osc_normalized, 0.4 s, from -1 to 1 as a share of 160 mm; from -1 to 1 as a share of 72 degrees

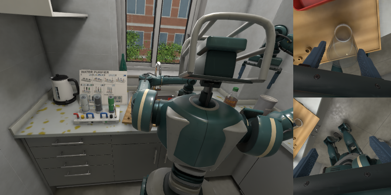R 281 -249 459, 0 0 -100, -48 -88 0, 110. L 468 15 144, 1 2 -100, -37 -93 -2, 66. Base. Camera -428 116 686, 85 17 -50, 24 -97 7

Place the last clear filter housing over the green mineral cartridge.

[0.000, 0.000, 0.000, 0.000, 0.000, 0.000, -1.00, 0.000, 0.000, 0.000, 0.000, 0.000, 0.000, 0.15, 0.000, 0.000, 0.000]
